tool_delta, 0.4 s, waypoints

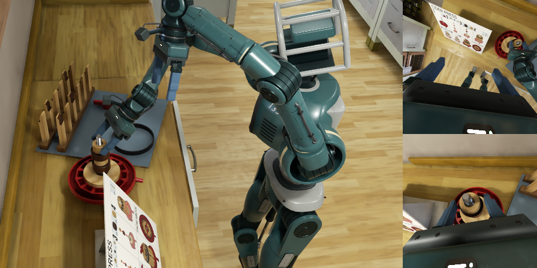R -240 1104 1152, -63 70 -35, -49 0 87, 62. L -42 766 1018, -13 94 -32, -36 26 90, 110. Base. Camera 2239, 5 67 74, 100 -7 0

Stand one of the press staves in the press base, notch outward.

R492516451500498500500 L500500500 B500500500
